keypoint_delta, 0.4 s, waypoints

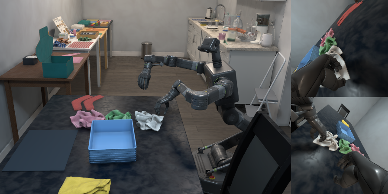R 21 731 2030, -3 100 -8, -33 -9 -94, 30, tips 15 25 124, 21 69 125, 4 69 125, -12 70 122, -28 71 109. L 131 836 1812, -5 99 -15, 99 6 9, 30, tips 15 -25 125, 21 -70 125, 4 -70 125, -13 -70 122, -28 -72 110. Base. Camera 1632, 1 37 93, 100 -2 0

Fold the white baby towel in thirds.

R500500500499499496502500504t500500500i500500500m500500500r500500500l500500500 L501519500504500500495499499t500500500r500501500l500500500 B500500500
